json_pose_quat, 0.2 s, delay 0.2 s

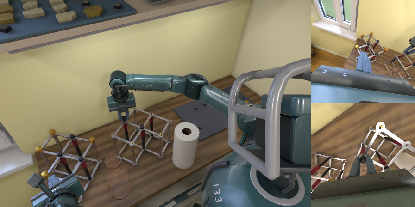R 597 -183 190, 0 0 -100, -69 -72 0, 18. L 537 205 318, 82 -30 -49, -34 -94 1, 0. Base. Camera 123 308 906, 38 -62 -69, -85 -52 -1
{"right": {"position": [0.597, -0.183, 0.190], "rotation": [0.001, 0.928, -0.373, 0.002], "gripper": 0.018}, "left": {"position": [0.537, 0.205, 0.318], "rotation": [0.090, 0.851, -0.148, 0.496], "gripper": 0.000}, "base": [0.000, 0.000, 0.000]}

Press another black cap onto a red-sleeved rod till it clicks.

{"right": {"position": [0.597, -0.183, 0.183], "gripper": 0.000}, "left": {"position": [0.537, 0.205, 0.317]}}
